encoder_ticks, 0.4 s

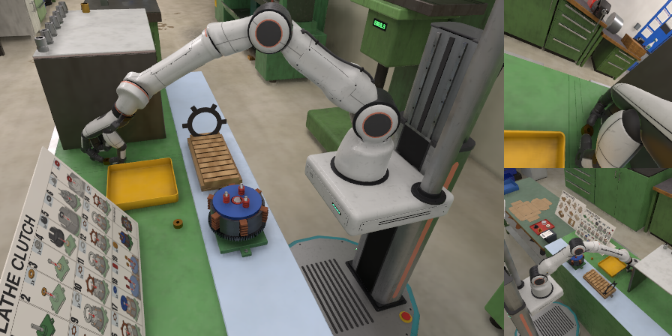R joints 24 49 74 -15 24 7, 786 -315 827, -1 0 -100, 87 -49 -1, 8, tips 25 44 154, 26 86 156, 9 63 91, -14 58 81, -31 58 73. Torso joints 489. Base. Camera 642 705 1498, -26 -77 -59, -95 30 4
2322,2603,2895,1873,2317,2127,8,25,44,154,26,86,156,9,63,91,-14,58,81,-31,58,73,489,0,0,2048

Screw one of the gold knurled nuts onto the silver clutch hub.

2321,2598,2896,1872,2324,2124,0,25,48,153,26,83,155,9,64,89,-15,61,79,-30,59,72,489,0,0,2048
